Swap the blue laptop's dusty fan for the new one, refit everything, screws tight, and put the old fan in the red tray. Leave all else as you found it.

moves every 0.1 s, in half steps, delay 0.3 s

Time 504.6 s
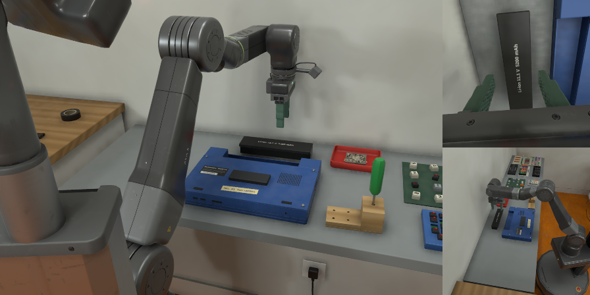C528 R538628521500600500467500406060e483550448

R499496496
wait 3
R492512500500500500520
R485524503
R483530504
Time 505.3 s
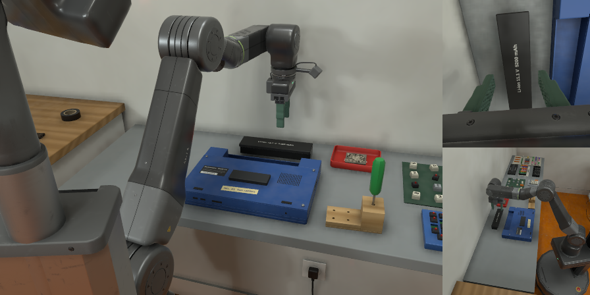C528 R538628520500600500467500406060e483550447

R483532502
R485534503
R485534501
R489534502
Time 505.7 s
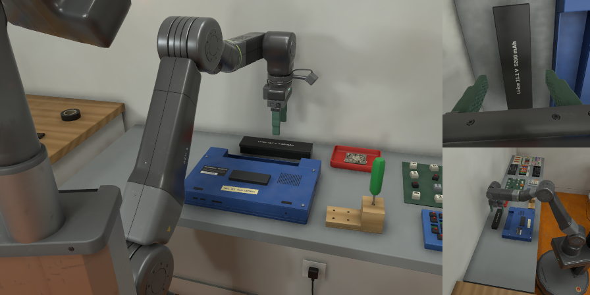C528 R536633521500600500467500406080e483551448

R494534501
R496530499
R499524498
R499518498
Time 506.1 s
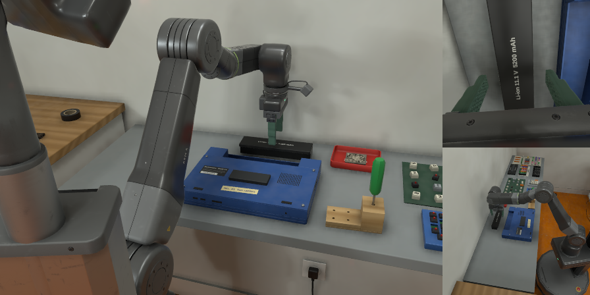C528 R533642522500600500467500406080e482552450

R498514500
hold
R499500498
hold
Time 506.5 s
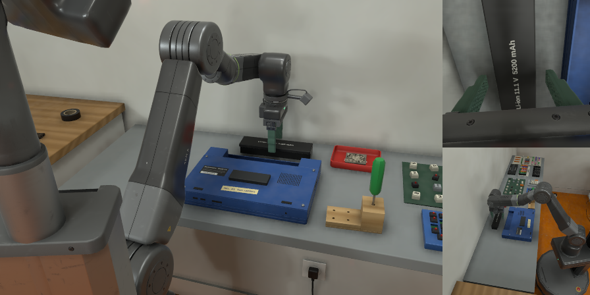C528 R533647522500600500467500406080e483553452

hold
R499498498500500500460
R499498498500500500460
R498498500500500500460
R498498500500500500460
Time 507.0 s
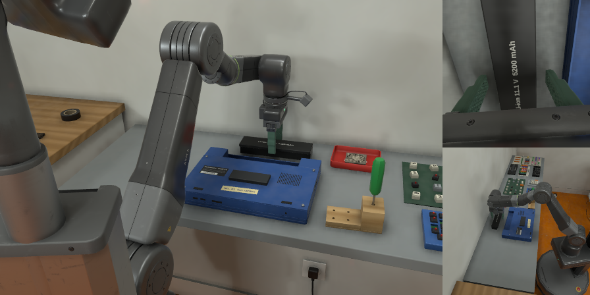C528 R533648522500600500467500406080e483554452

R497498497500500500490
R497498497500500500490
R499496498500500500490
R499482498
R499460498
R498430500
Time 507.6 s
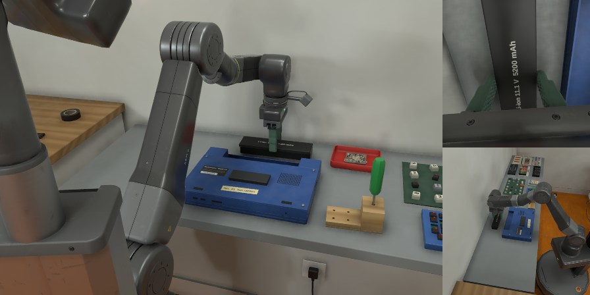C528 R533648522500600500467500406055e483554452

R495408495
R485408476
R474422455
R461454431500502498500
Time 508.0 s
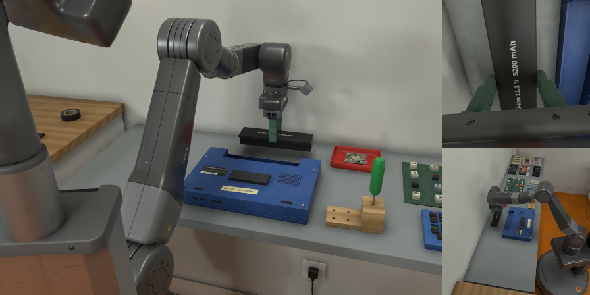C528 R533640522500600500467500406055e482552450

R452486417
R452516423
R463534438
R478540464500500502500
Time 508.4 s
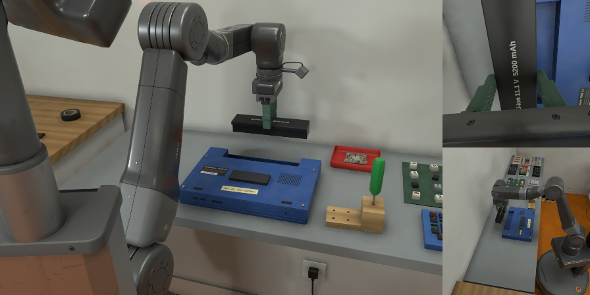C528 R526625510501600500466500406055e476542439

R491532486
R499516496
R499502498
hold
